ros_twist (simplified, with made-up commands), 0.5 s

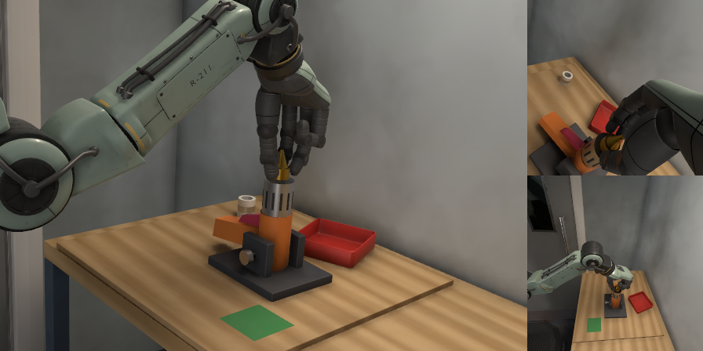R 716 -21 182, 0 0 -100, 96 27 0, 27, tips 20 33 149, 30 79 150, 8 79 150, -14 48 78. Camera 24 -684 450, 68 68 -29, 72 -69 8

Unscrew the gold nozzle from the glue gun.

twist: {linear: {x: 0.000, y: 0.000, z: 0.000}, angular: {x: 0.00, y: -0.01, z: -1.57}}
gripper: {position: 0.027}
thumb: {thumb_x: 0.000, thumb_y: 0.000, thumb_z: 0.000}
index: {index_x: 0.000, index_y: 0.000, index_z: 0.000}
middle: {middle_x: 0.000, middle_y: 0.000, middle_z: 0.000}
ring: {ring_x: 0.000, ring_y: 0.000, ring_z: 0.002}
